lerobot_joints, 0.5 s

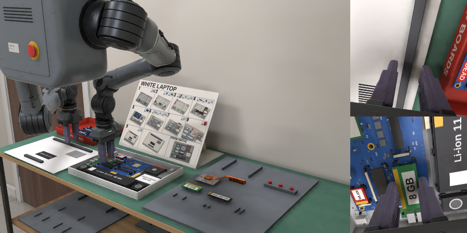R joints 67 -16 -113 77 -69 -18 92, 283 137 50, 0 0 -100, -100 -3 0, 29. L joints 0 -7 44 102 -38 -99 -96, 345 433 43, 0 1 -100, 100 0 0, 32. Torso joints 533. Base. Camera -691 -1025 671, 73 62 -30, 64 -77 -2
{"right_j1.pos": 66.6, "right_j2.pos": -15.9, "right_j3.pos": -112.7, "right_j4.pos": 76.7, "right_j5.pos": -69.3, "right_j6.pos": -18.3, "right_j7.pos": 91.8, "right_grip.pos": 31, "left_j1.pos": 0.2, "left_j2.pos": -6.9, "left_j3.pos": 43.6, "left_j4.pos": 101.6, "left_j5.pos": -38.4, "left_j6.pos": -98.8, "left_j7.pos": -95.6, "left_grip.pos": 34, "t1.pos": 532.6, "forward.pos": 0.0, "left.pos": 0.0, "turn_left.pos": 0.0}

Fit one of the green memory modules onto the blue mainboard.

{"right_j1.pos": 64.6, "right_j2.pos": -16.6, "right_j3.pos": -114.3, "right_j4.pos": 73.3, "right_j5.pos": -67.5, "right_j6.pos": -18.2, "right_j7.pos": 89.5, "right_grip.pos": 0, "left_j1.pos": 0.2, "left_j2.pos": -6.9, "left_j3.pos": 43.6, "left_j4.pos": 101.6, "left_j5.pos": -38.4, "left_j6.pos": -98.8, "left_j7.pos": -95.6, "left_grip.pos": 34, "t1.pos": 532.6, "forward.pos": 0.0, "left.pos": 0.1, "turn_left.pos": 0.0}
